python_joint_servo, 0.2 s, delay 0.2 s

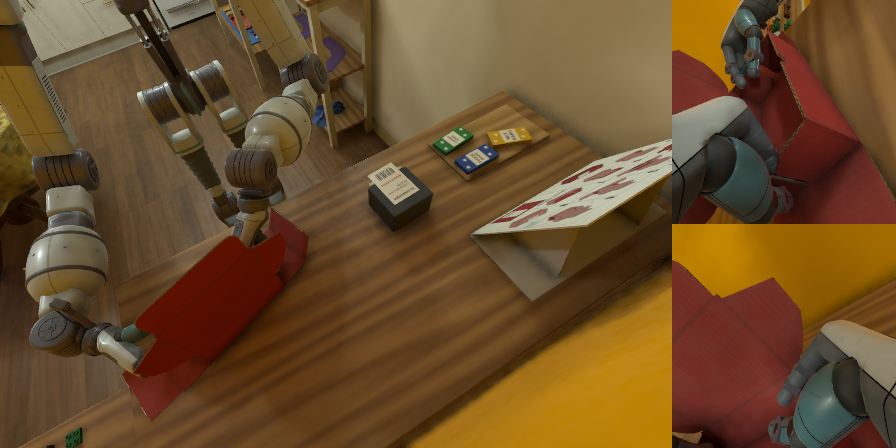R joints 14 19 5 81 97 -60 -7, 638 -223 69, 0 96 -27, 100 1 4, 5, tips 21 39 153, 24 76 154, 9 54 93. L joints 22 17 -37 106 21 -63 -32, 587 -31 27, 36 14 -92, -40 92 -1, 0, tips 15 -46 152, 26 -61 154, 9 -56 77. Torso joints 561. Base. Camera 952 35 688, -49 18 -85, 50 86 -11
right.servo_j([0.251, 0.336, 0.089, 1.408, 1.688, -1.055, -0.116])
right.gripper.move(0.005)
right.move_thumb(0.021, 0.039, 0.153)
right.move_index(0.024, 0.076, 0.154)
right.move_middle(0.009, 0.054, 0.093)
left.servo_j([0.388, 0.289, -0.650, 1.850, 0.361, -1.096, -0.565])
left.gripper.move(0.000)
left.move_thumb(0.015, -0.046, 0.152)
left.move_index(0.026, -0.061, 0.154)
left.move_middle(0.009, -0.056, 0.077)
torso.move(0.561)
base.move(0.000, 0.000, 0.000)

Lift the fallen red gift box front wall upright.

right.servo_j([0.255, 0.320, 0.082, 1.395, 1.685, -1.047, -0.128])
right.gripper.move(0.000)
right.move_thumb(0.022, 0.051, 0.150)
right.move_index(0.026, 0.065, 0.152)
right.move_middle(0.009, 0.054, 0.089)
left.servo_j([0.396, 0.288, -0.653, 1.824, 0.375, -1.085, -0.578])
left.move_thumb(0.026, -0.084, 0.135)
left.move_index(0.032, -0.030, 0.136)
left.move_middle(0.009, -0.056, 0.078)
torso.move(0.559)
